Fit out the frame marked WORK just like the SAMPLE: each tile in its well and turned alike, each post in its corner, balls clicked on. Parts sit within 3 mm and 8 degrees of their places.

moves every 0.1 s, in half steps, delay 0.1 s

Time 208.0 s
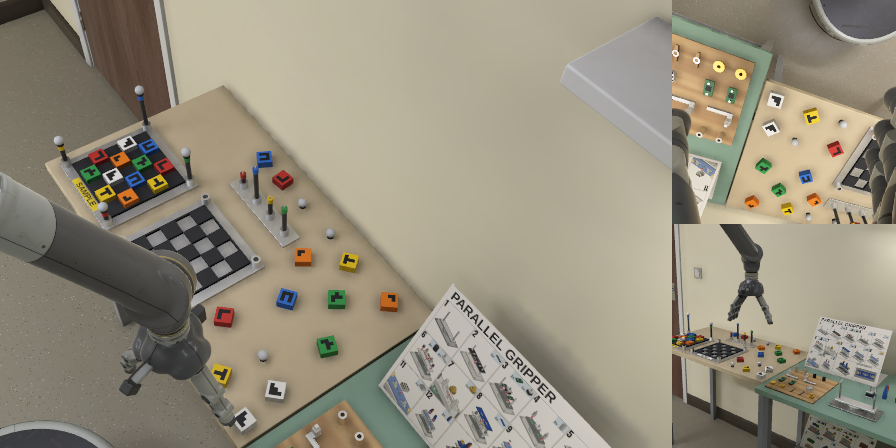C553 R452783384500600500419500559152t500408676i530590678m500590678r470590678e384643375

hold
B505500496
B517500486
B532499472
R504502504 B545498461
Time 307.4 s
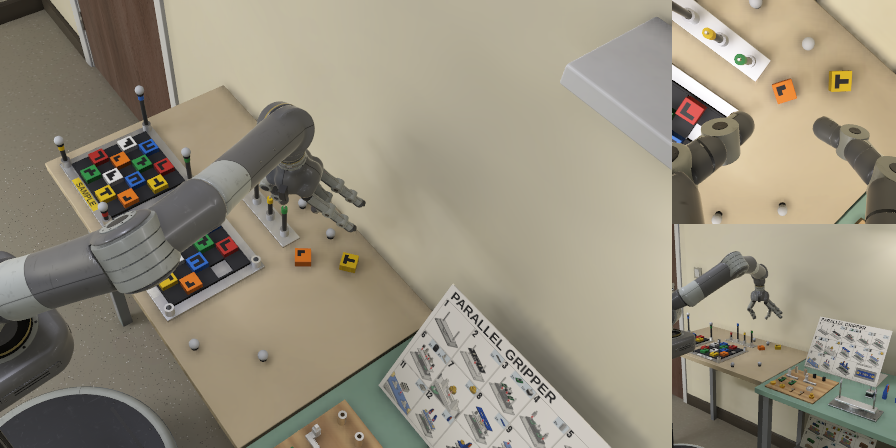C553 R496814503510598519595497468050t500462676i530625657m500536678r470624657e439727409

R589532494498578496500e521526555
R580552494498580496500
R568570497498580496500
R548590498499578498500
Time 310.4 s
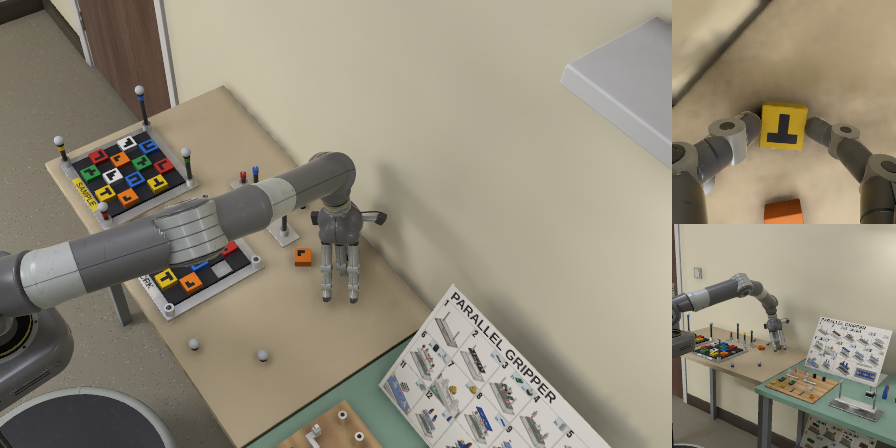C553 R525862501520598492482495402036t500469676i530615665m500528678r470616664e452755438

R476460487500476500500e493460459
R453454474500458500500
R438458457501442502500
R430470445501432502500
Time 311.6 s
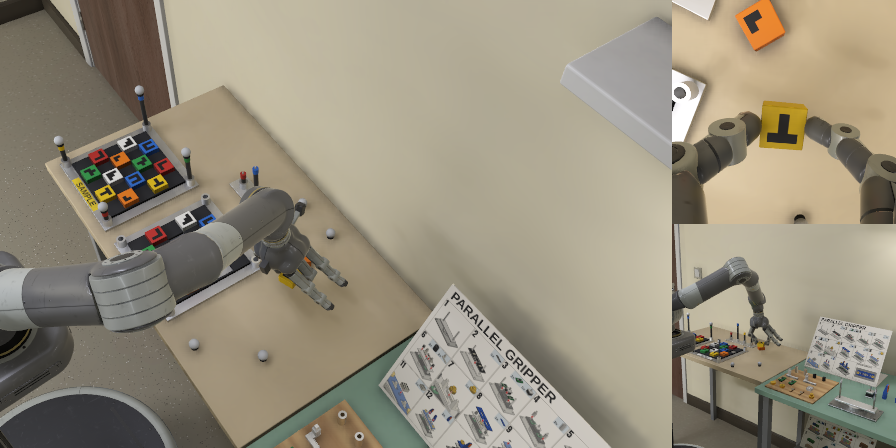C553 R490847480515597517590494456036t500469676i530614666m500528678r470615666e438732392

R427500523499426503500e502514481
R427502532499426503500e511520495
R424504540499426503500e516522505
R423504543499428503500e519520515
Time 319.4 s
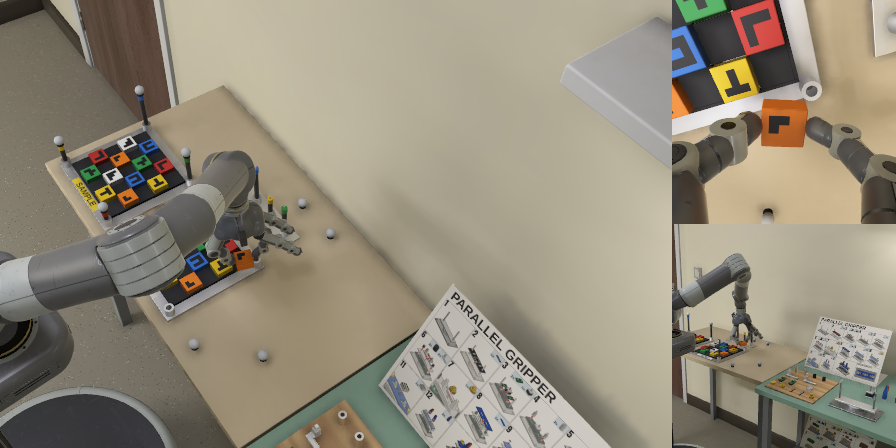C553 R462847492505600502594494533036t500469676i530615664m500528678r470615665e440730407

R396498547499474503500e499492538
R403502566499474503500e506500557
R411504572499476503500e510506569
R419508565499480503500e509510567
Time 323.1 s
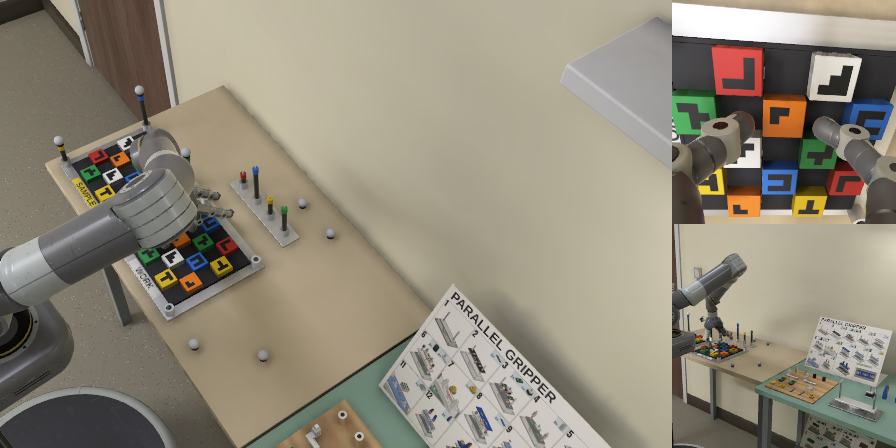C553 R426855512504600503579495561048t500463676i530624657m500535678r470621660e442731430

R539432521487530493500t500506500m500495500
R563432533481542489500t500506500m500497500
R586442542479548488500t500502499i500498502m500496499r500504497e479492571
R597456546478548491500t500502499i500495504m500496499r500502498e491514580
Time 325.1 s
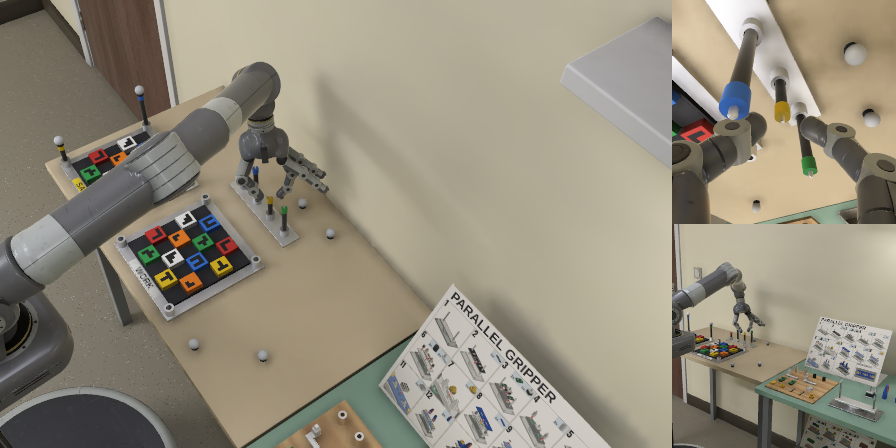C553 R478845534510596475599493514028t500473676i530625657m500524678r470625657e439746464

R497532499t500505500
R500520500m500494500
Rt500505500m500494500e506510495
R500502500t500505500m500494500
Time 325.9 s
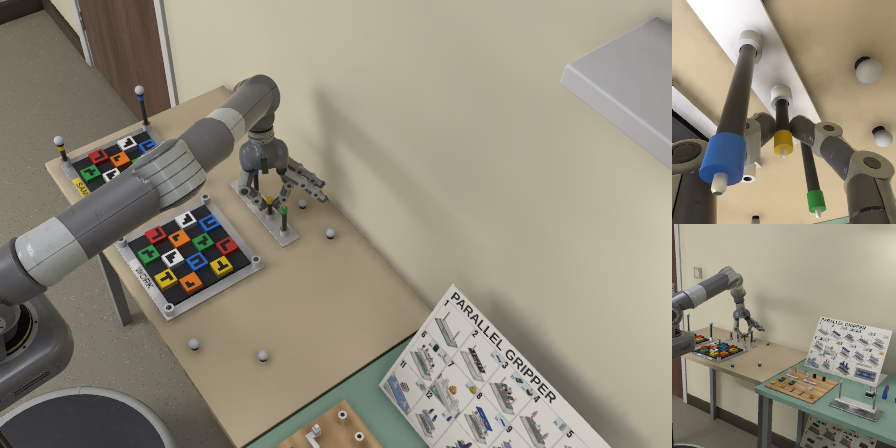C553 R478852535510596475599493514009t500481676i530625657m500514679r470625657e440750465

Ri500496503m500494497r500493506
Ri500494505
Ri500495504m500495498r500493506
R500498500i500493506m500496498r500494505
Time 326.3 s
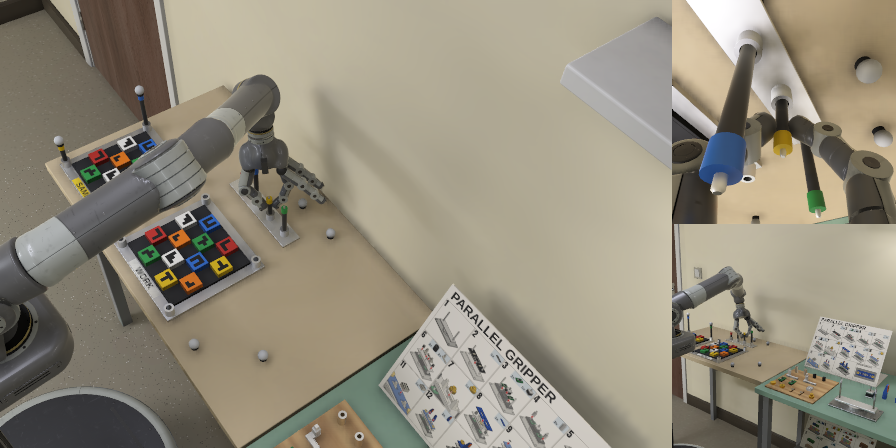C553 R478852535510596475599493514008t500481676i530621660m500513678r470620661e440750465

R500488500
R500474500r500498501
R500462500i500500499
R497452499
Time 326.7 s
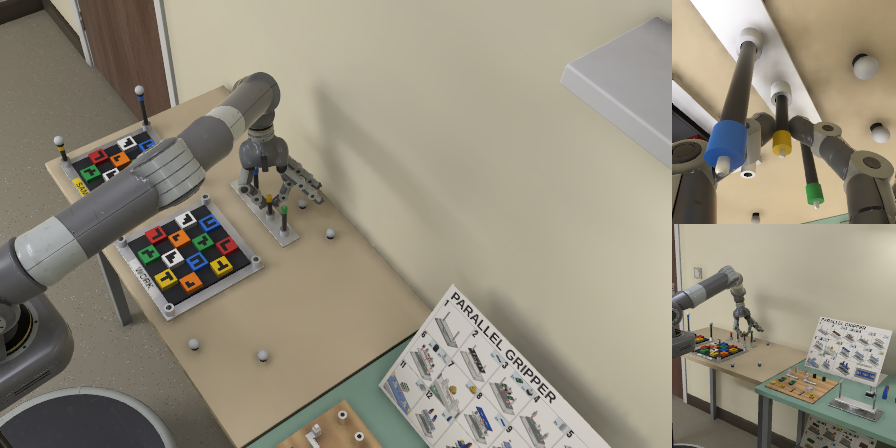C553 R478850535510596475599493514009t500481676i530615665m500513678r470614666e440749464

R479440495500502500500r500497502
R456432488500506500500
R429438479500506500500e483440466
R409450474498508501500e482442460
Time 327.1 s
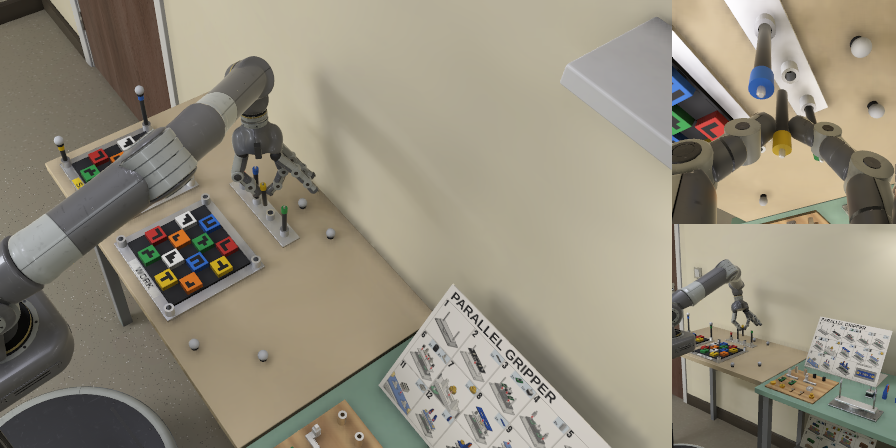C553 R473837533510596475599493511009t500481676i530611668m500513678r470612667e437739461

R396462471499510503500
R389470470499510503500
R388480469498510501500e477456471
R388488469498510501500e480464474
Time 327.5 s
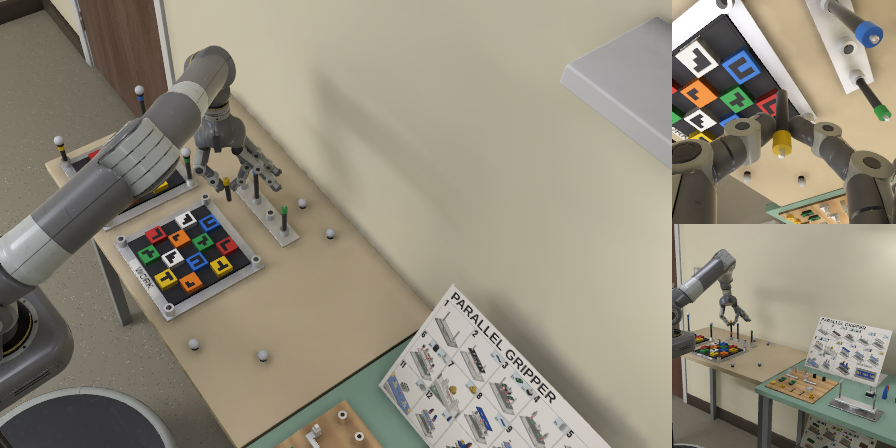C553 R451828527509596475600492505009t500481676i530611668m500513678r470611668e432726453

R389494470499510503500e481468480
R389498470499512503500e481472485
R386504470499512503500e483478488
R386510470499510503500e486484494
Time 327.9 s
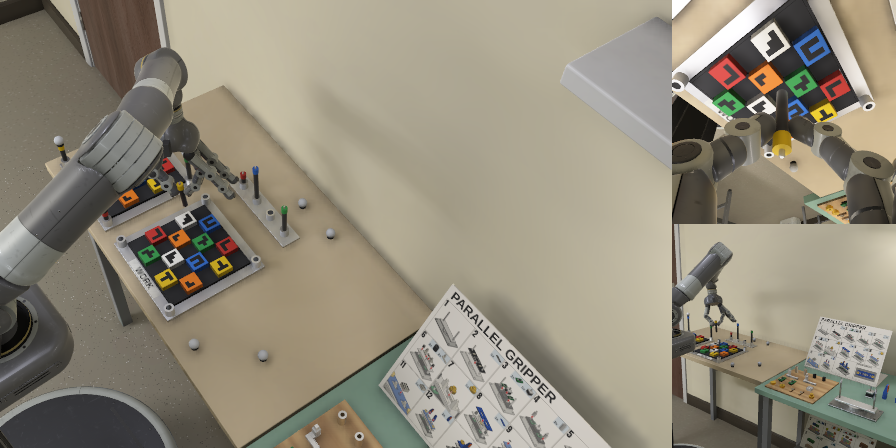C553 R427826520507596474600492497009t500481676i530611668m500513678r470611668e427719448

R389516470499508503500e489490501
R394526470499508503500e493496508
R409536474501508502500e498506519
R428544480501506502500e504514522
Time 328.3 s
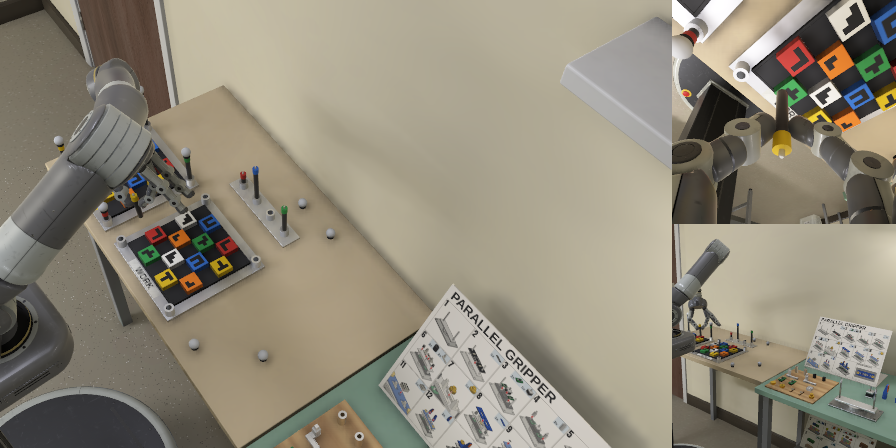C553 R403830513505596473599492491009t500481676i530611668m500513678r470611668e424716449

R459542489e509520522
R482536496499502503500
R496526497
R500518500
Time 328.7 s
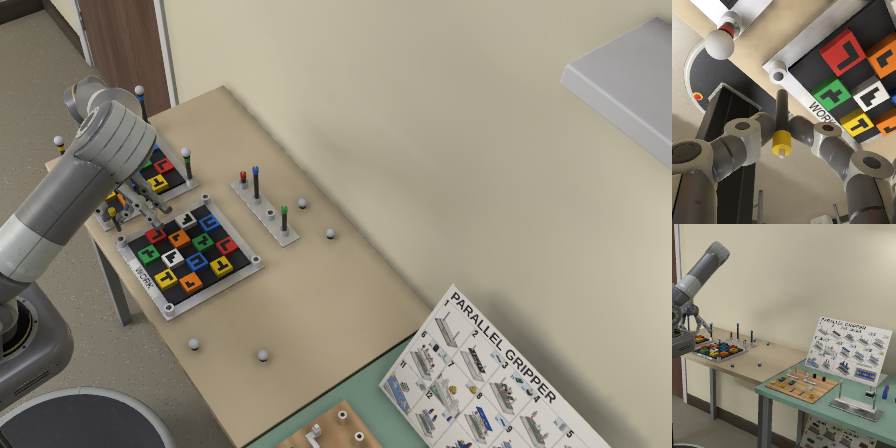C553 R392839510504596473599493488009t500481676i530611668m500513678r470611668e425719454

R500508500
R500502500
hold
hold
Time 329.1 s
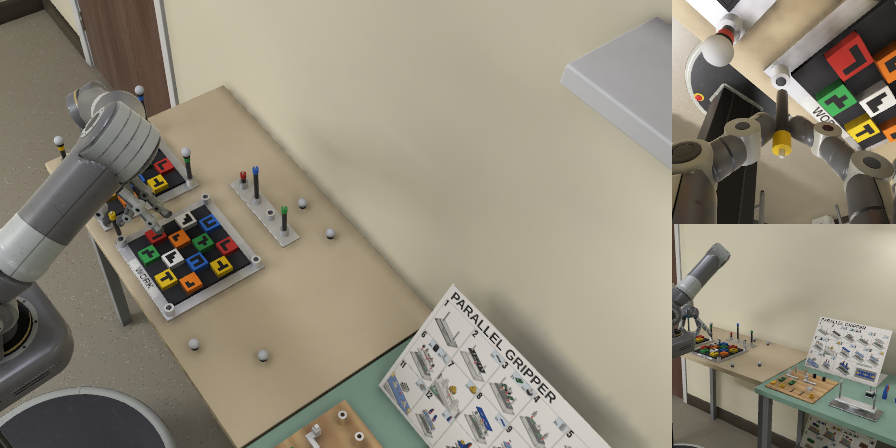C553 R392841510503596473599493487009t500481676i530611668m500513678r470611668e426720455

R504510504503500505500
R506518508503500510500
R506518504502500508500
R502512499
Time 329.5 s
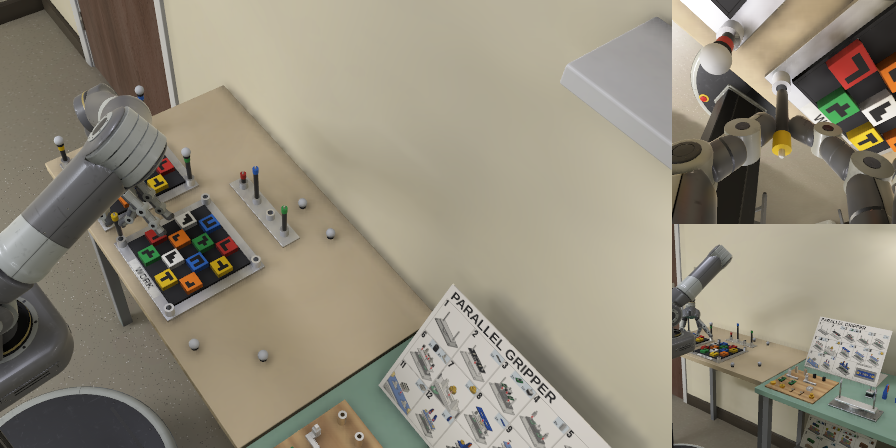C553 R393844511499597474599498487009t500481676i530611668m500513678r470611668e428723454

R498508496
R498506496
R501508497
R500508496
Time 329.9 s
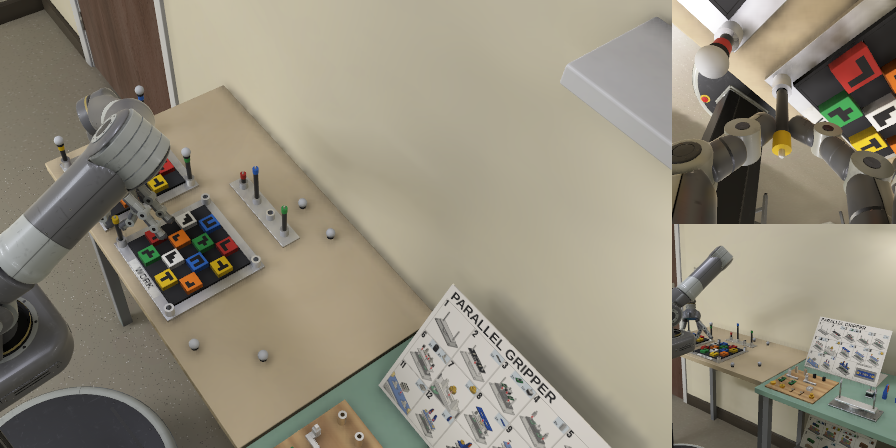C553 R393846511498597474599498487009t500481676i530611668m500513678r470611668e429724454

R499510498
R500510500t500503499m500497499
hold
hold
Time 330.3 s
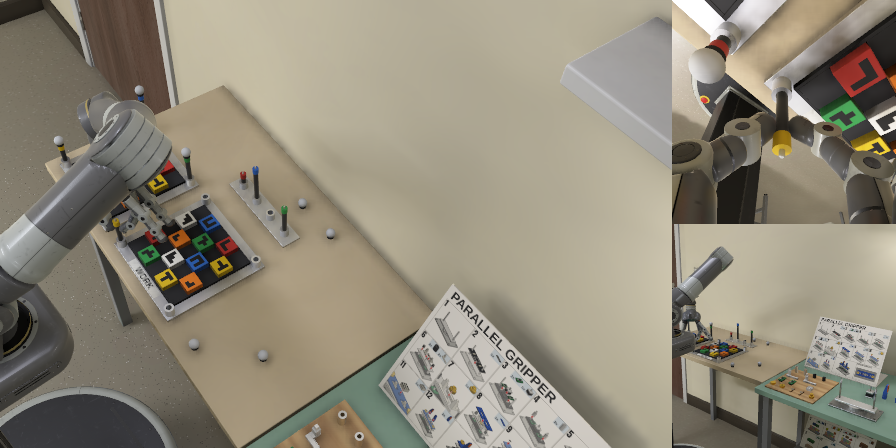C553 R393848510498597474599498487009t500481676i530611668m500513678r470611668e430725455

hold
R500510500e507512505
R500520500t500502499i500505497m500497499
R500520500t500501500i500502499m500499500
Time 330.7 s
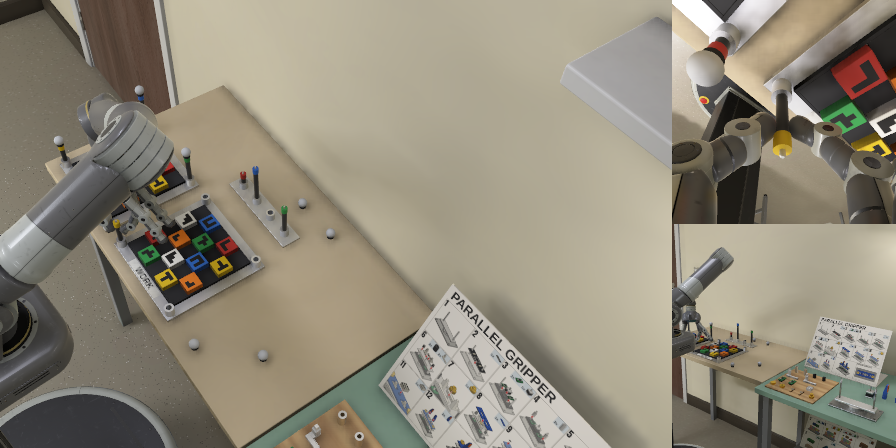C553 R393849510498597474599498488009t500481676i530611668m500513678r470611668e430726455

R500514500t500499500i500499500m500501500
R500506500500500500500t500497500i500498502m500502500
R501500502t500496500i500497502m500503500
R500498500t500495500i500501500m500505500
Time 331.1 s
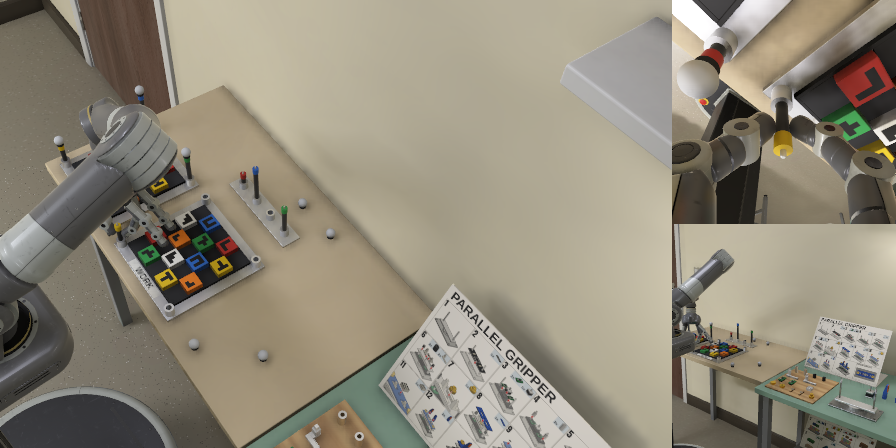C553 R393852511498597474599498487012t500480676i530611668m500515678r470611668e431728457

Rt500493500i500507495m500509500r500507495
Rt500495500i500510492r500510493
Rt500497500i500509492r500511492
R500498500r500507494
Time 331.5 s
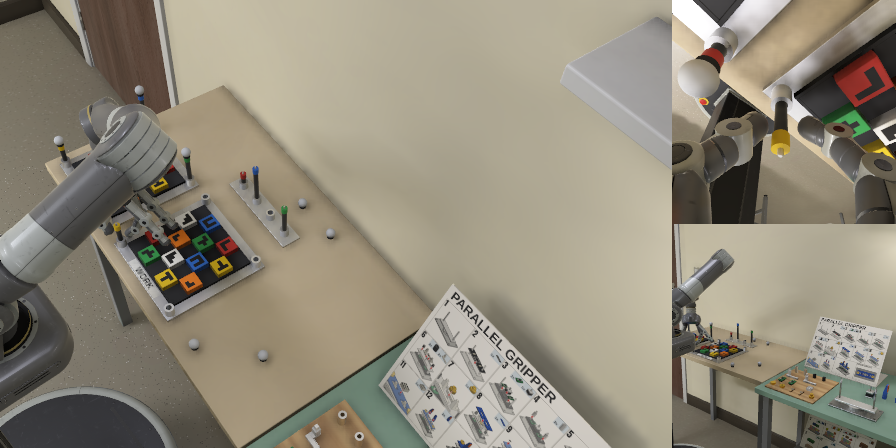C553 R393852511498597474599498487026t500474676i530617664m500523678r470619662e431728457

R500486500r500504497
R500472500r500503497
R500460500
R503450501e489476479
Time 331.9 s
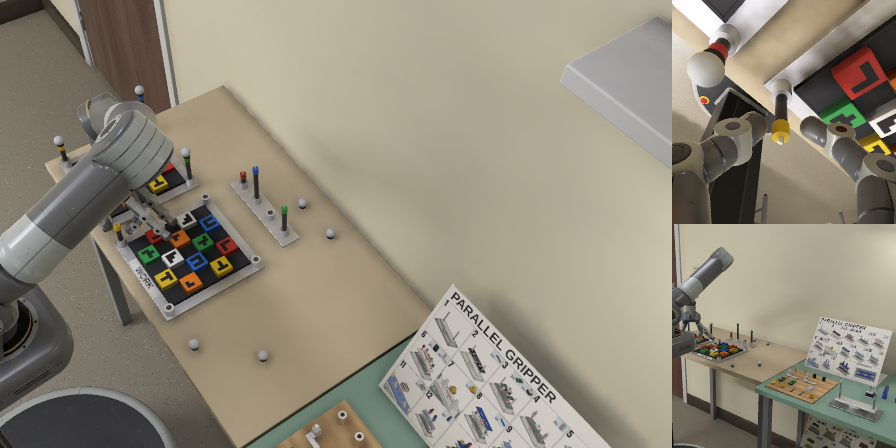C553 R393848511498597474599498487028t500473676i530616664m500524678r470623658e430726456

R511438508e487474475
R524432517e484474477
R549432536e487482488
R572438551e494492501
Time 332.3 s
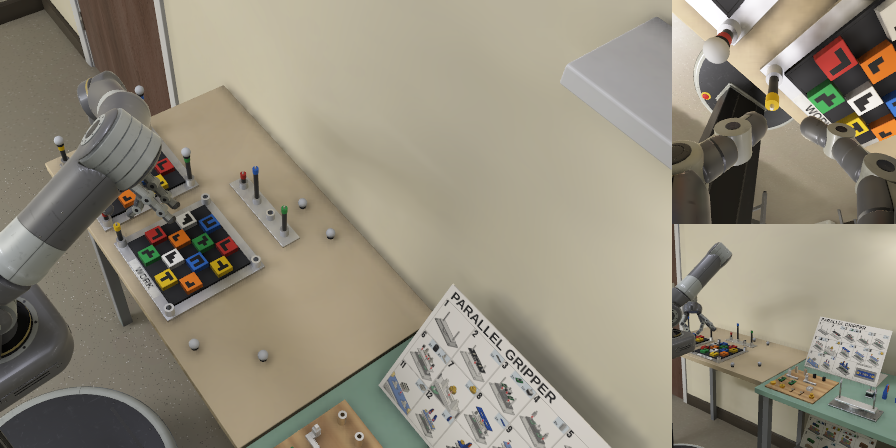C553 R397834513499597475599498488028t500473676i530616664m500524678r470625657e427719450

R589452561e499506516
R593468565498498501500e504520530
R595480569499490498500e505528542
R597490570499480498500e503532550
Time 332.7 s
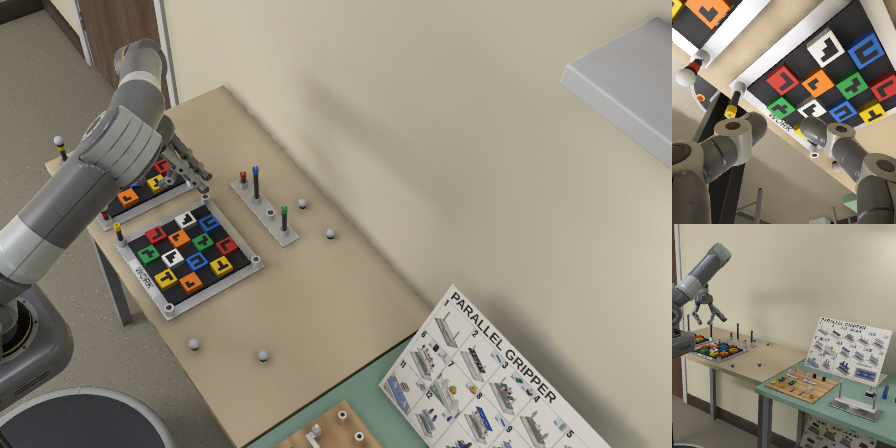C553 R413824525498597474599499488028t500473676i530616664m500524678r470625657e427720452

R597500570500468496500e501536555
R597510570500458496500e501540555
R595520569502450495500e501544555
R594530567502446495500e501548551
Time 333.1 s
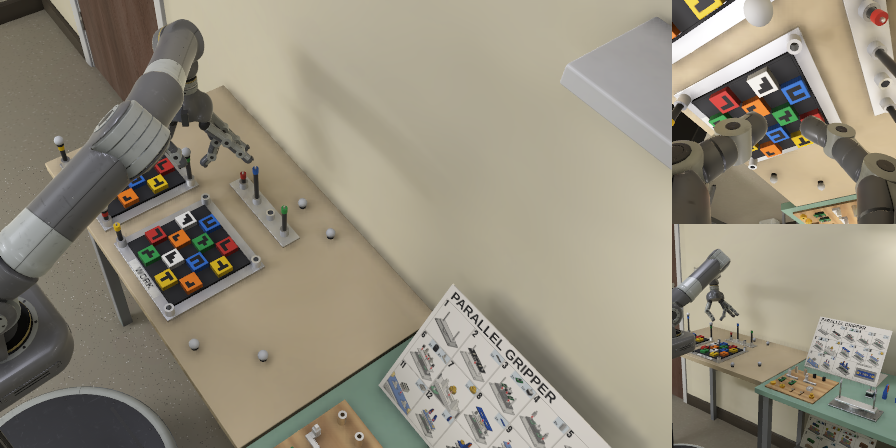C553 R437824542506597474599498515028t500473676i530616664m500524678r470625657e428728464

R589546563502448495500e505554547
R580560558502450495500e510560542
R562574543502458495500
R541578529503468496500
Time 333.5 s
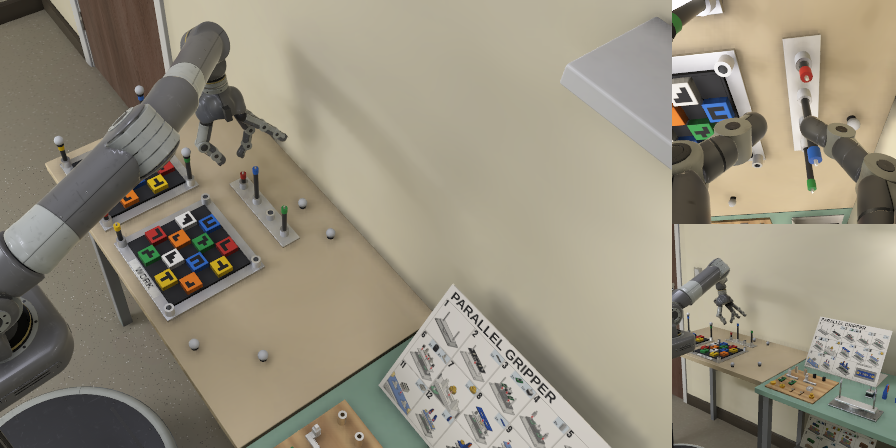C553 R455835555516596479586496550028t500473676i530616664m500524678r470625657e429741475

R521562514503480496500
R507540505503490496500
R500520500
hold
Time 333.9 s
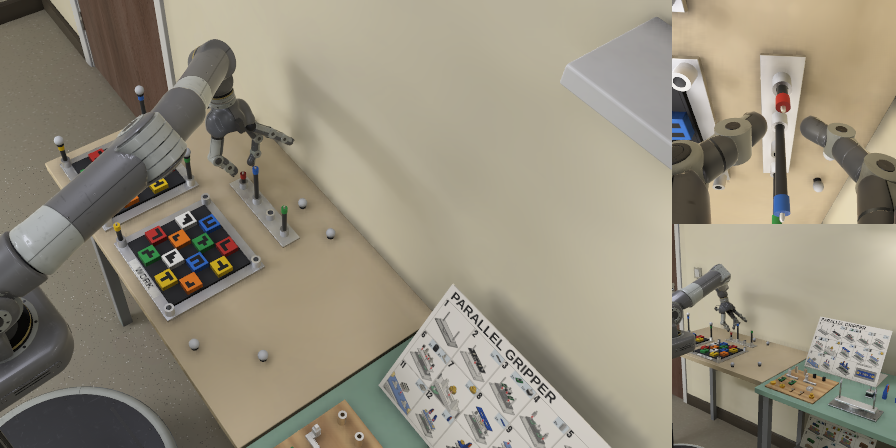C553 R459846558520596482579495561028t500473676i530616664m500524678r470625657e430748478

hold
hold
R500514500
R500528500
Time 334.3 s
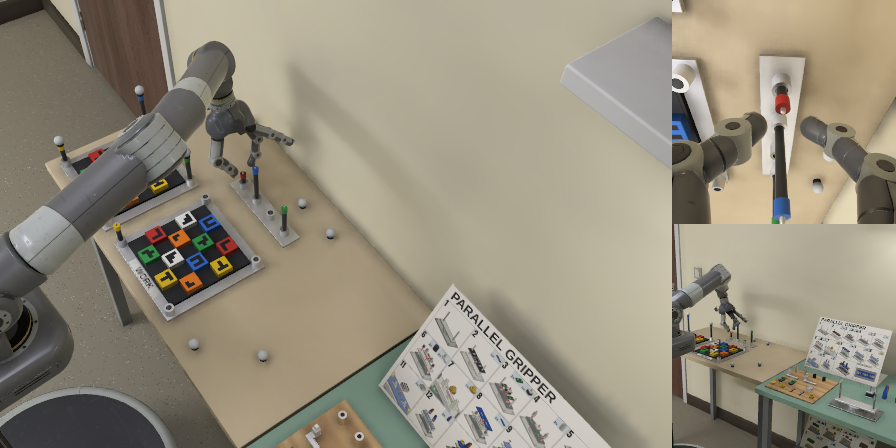C553 R460847558521596483579494561028t500473676i530616664m500524678r470625657e431748478

R500534500501500502500
R500532500t500504500i500509493m500495500
R502524499t500505500m500494500
R500514500t500505500
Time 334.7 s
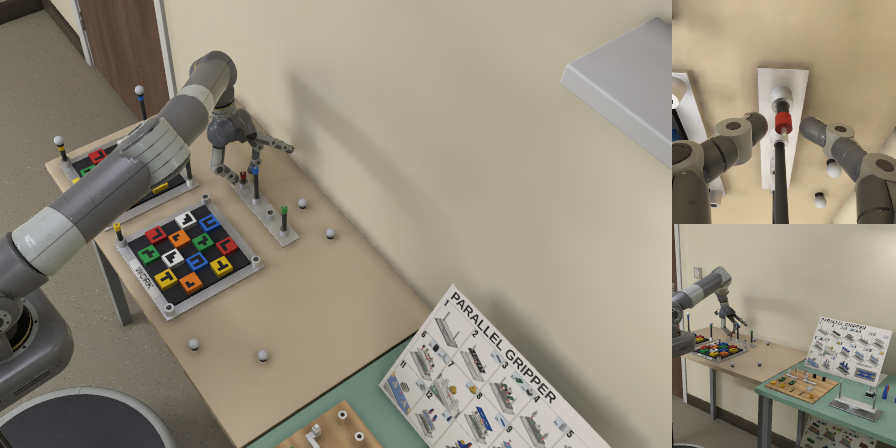C553 R460854558520597483579495561024t500475676i530619662m500522678r470625657e432752479

R500506500t500505500m500494500
R500502500t500505500m500494500
Rt500505500m500494500
Rt500502500m500499499
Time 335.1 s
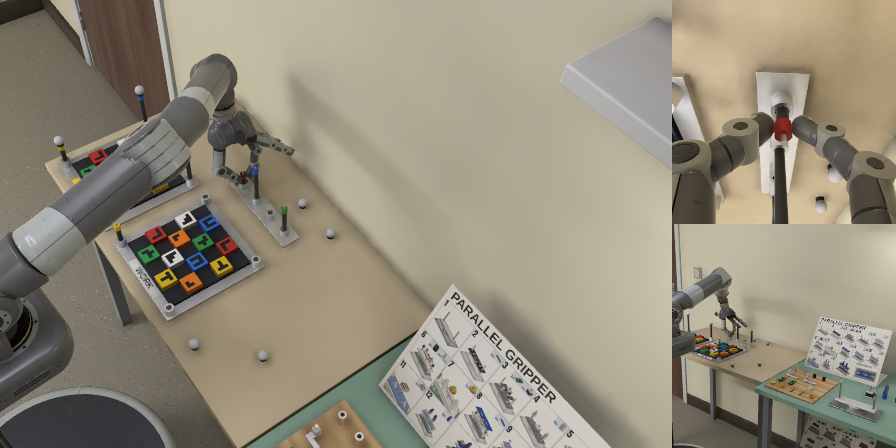C553 R460855558520597483579494561013t500480676i530623658m500516679r470625657e432753479

Rt500502499i500499500m500495498r500498502
Ri500497502m500494497r500493506
Rt500503499i500496503m500493498r500493506
R500498500i500498501r500492506
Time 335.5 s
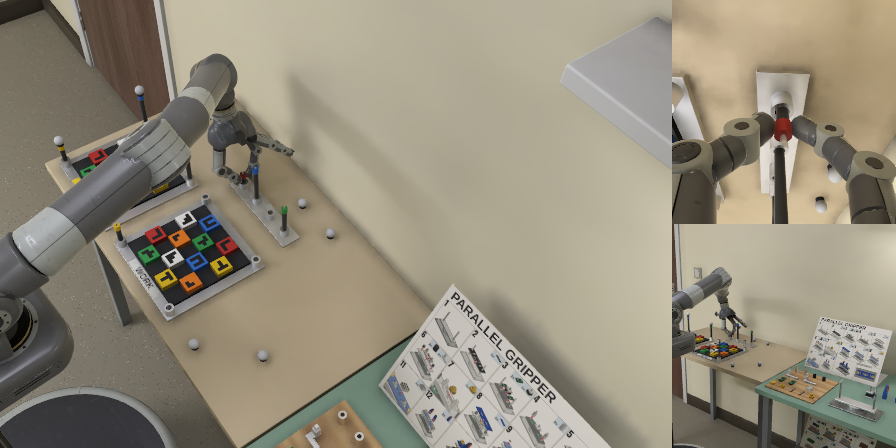C553 R460855558520597483579494561012t500480676i530618663m500515678r470621660e432753479

R500486500i500501499r500494505e503498496
R500472500m500495498r500494504
R499458498500502500500
R498448496500504500500
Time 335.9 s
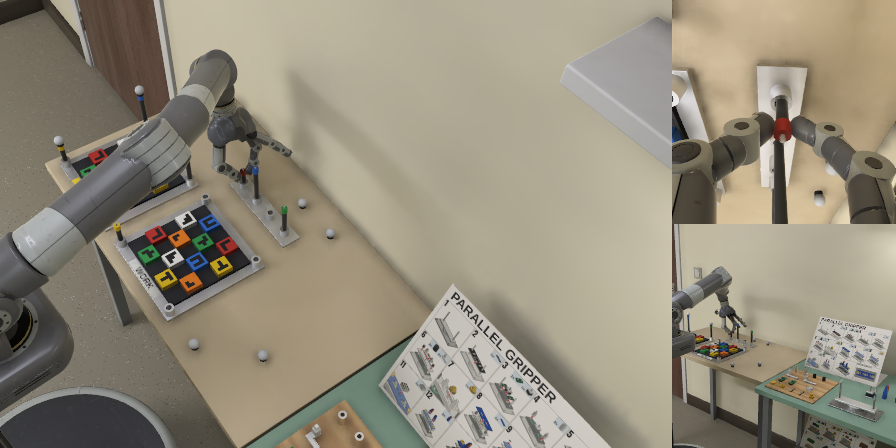C553 R460851558520597483579494561011t500480676i530613667m500515678r470613666e432752478

R495430485500512500500i500504497r500498501
R487416466500522500500e494446470
R479412441500528500500e497434450
R473422419498532501500e498426434
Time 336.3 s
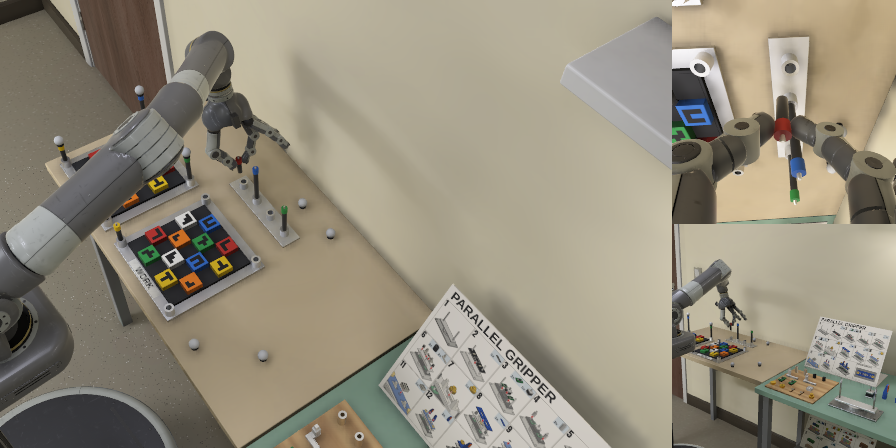C553 R458835553518597482586493551011t500480676i530615666m500515678r470611667e430742474

R468436404498538501500e498428425
R463450395498542501500e496434417
R460464388499544503500e493440414
R459474386497544504500e490444413
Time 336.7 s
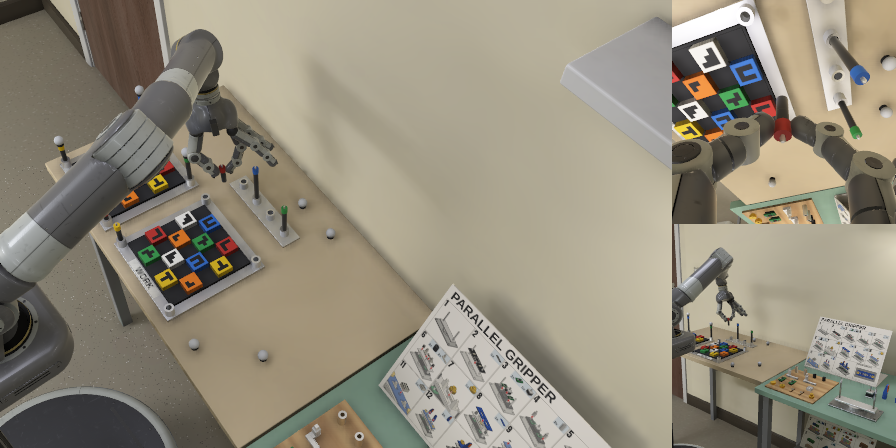C553 R450822532513597478597493525011t500480676i530615665m500515678r470610667e430726457

R460484384497546504500e486450413
R460492384499546503500e481454413
R460500384498546501500e477458413
R460508384499546503500
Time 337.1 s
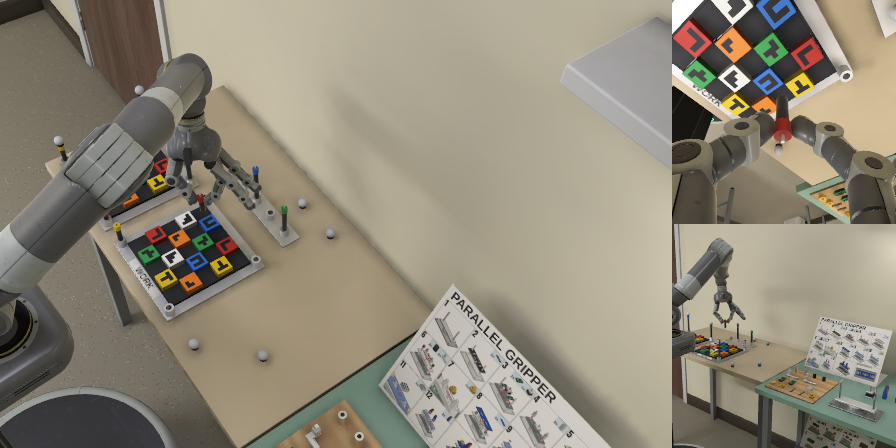C553 R441819507504597475599493491011t500480676i530615665m500515678r470610667e426714437

R459518386499544503500
R460526388497542504500e465470426
R461540390497538504500e472482431
R465554399499536503500e479490441
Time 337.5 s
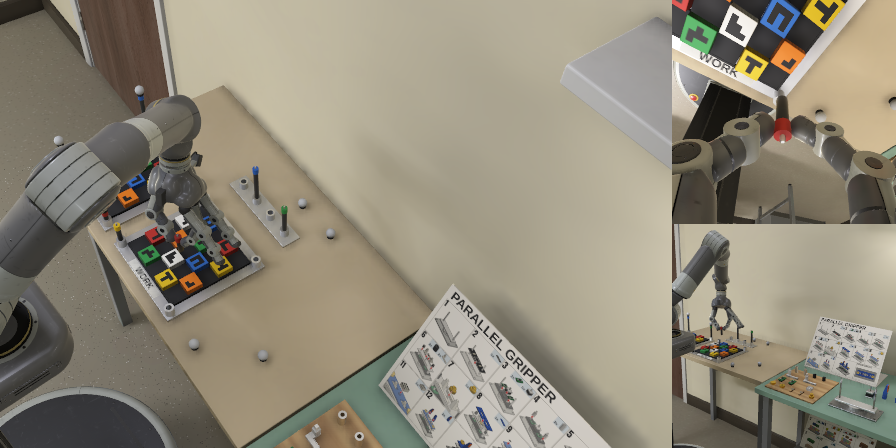C553 R432824482495597475591494460011t500480676i530615665m500515678r470610668e419706419

R472566418498532501500e500502460
R479574441500524500500e521516479
R489564470500516500500
R496544488500508500500
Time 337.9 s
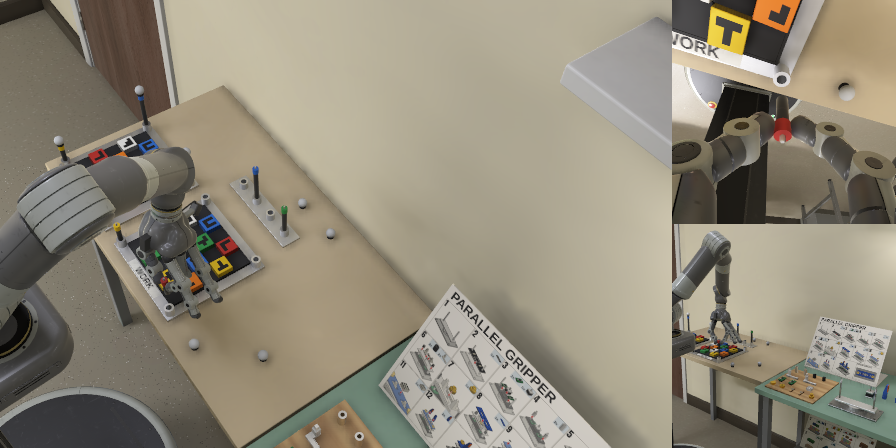C553 R427837467490597476582494442011t500480676i530615665m500515678r470610668e418706410

R499528498
R500520500
R500510500500500500500
hold
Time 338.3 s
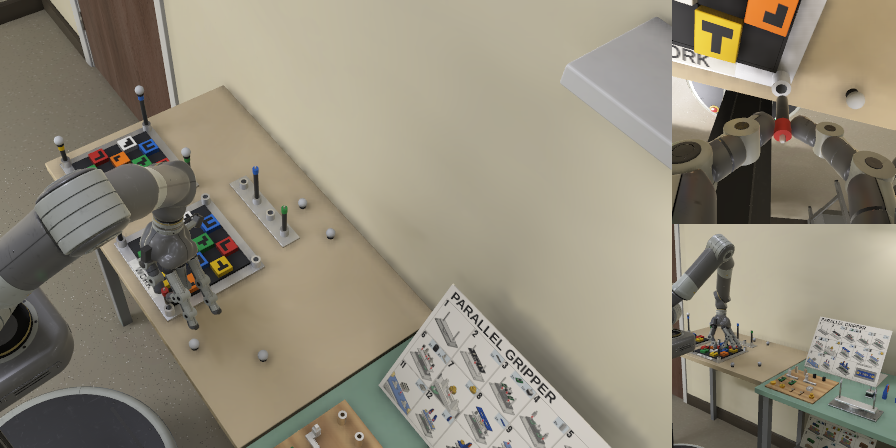C553 R427845465489596476579495440011t500480676i530615665m500515678r470610668e423709411

hold
R502508504
R503516505501500502500
R504516503
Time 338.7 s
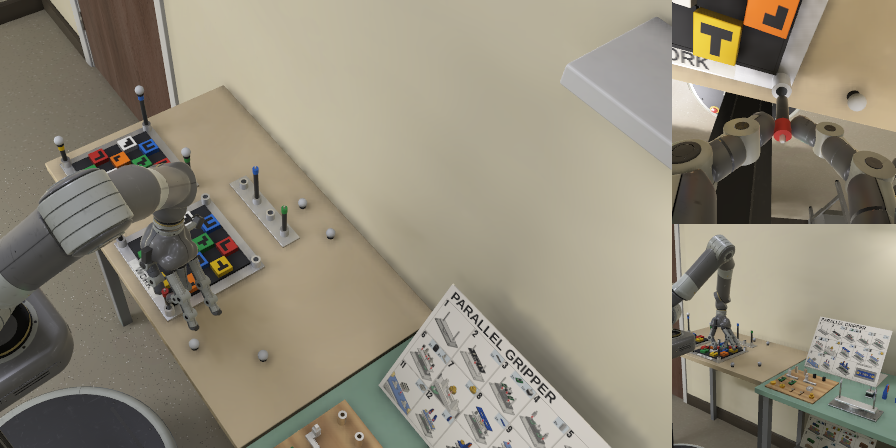C553 R427846466488596476579495439011t500480676i530615665m500515678r470610668e424710412

R502510499
R499508498
R496508497
R496508497
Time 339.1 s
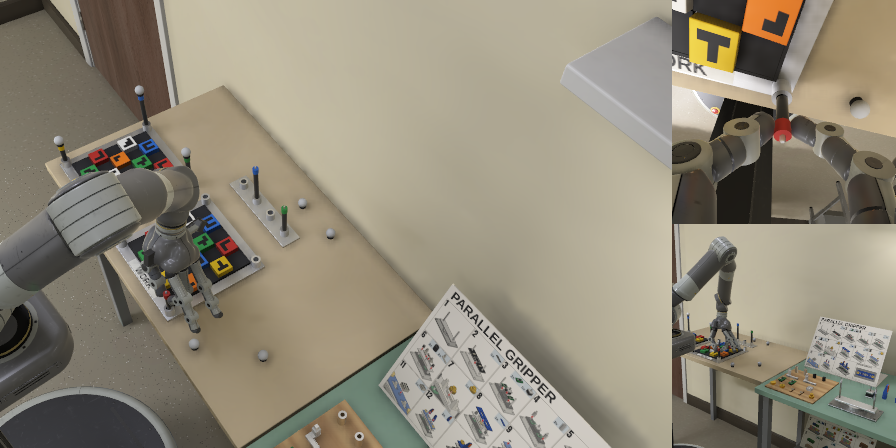C553 R427849466488596477579495439011t500480676i530615665m500515678r470610668e426712412

R498508496
R499508498e510510497
R500508500e510512497
R500506500e505506502
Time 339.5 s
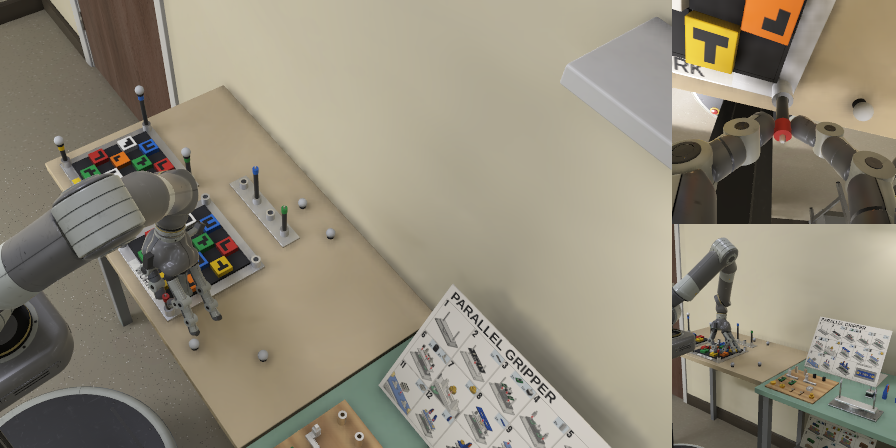C553 R427850465488596477579495439011t500480676i530615665m500515678r470610668e427713412

hold
hold
hold
R500510500
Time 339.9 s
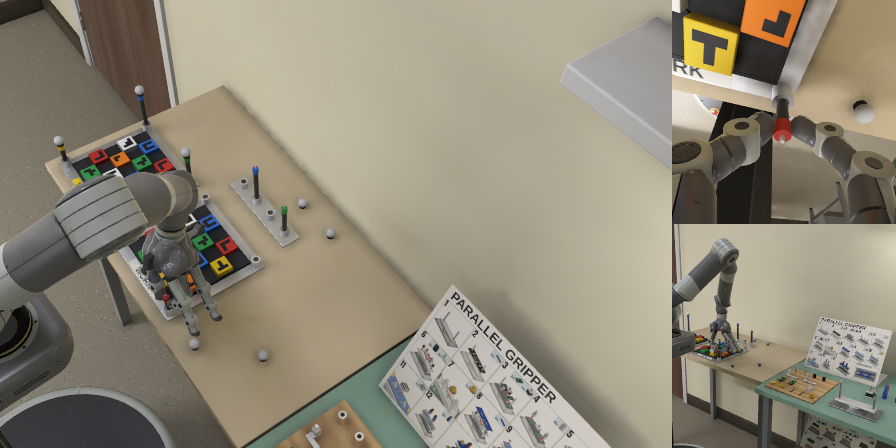C553 R427851465488596477579495439011t500480676i530615665m500515678r470610668e428714412

R501520502i500501499m500497499
R501520502t500501500m500499500
R500512500t500499500i500501500m500501500
R500504500500500500500t500497500m500502500
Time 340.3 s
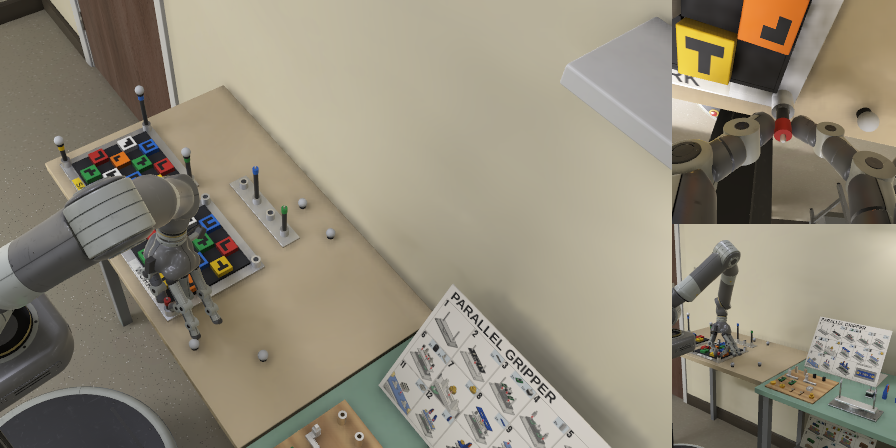C553 R427854465488596476579495439012t500480676i530614666m500516679r470610668e430716414

Rt500496500i500502499m500503500
Rt500495500i500501500m500504500
Rt500495500i500505496m500507500r500507495
Ri500506495r500510493
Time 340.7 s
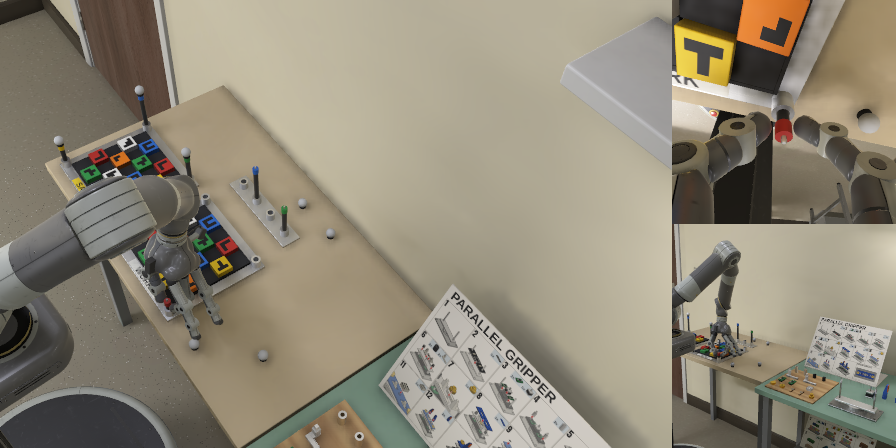C553 R427855465488596476579495439020t500476676i530616664m500519679r470610667e431716414

Rr500510492
Rr500508494
R500498500i500505496r500505496
R500486500i500505496
